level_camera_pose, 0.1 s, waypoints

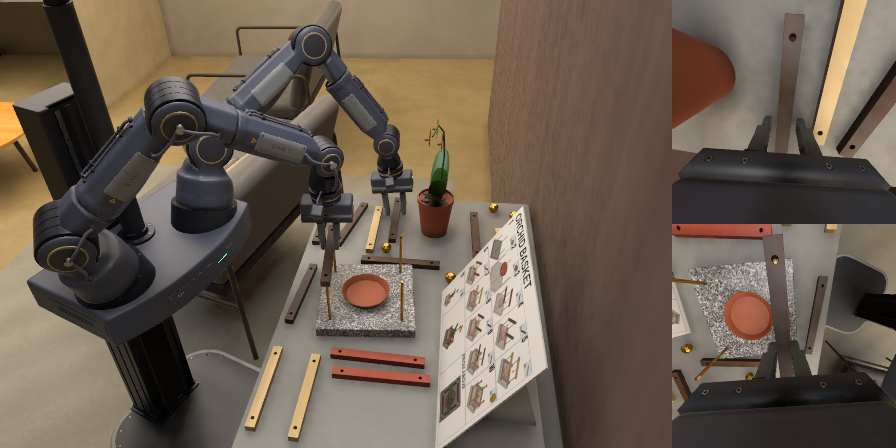R -60 777 985, 0 100 -1, -100 0 8, 19. L 116 916 1299, 11 99 -2, -98 11 17, 34. Base. Camera 937, -4 59 81, 100 6 0
R485694496500600499400500508019 L529729575511599498402511517034 B500500500

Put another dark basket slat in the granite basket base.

R485696496500600499400500508000 L529730575512599498402512517000 B500501500
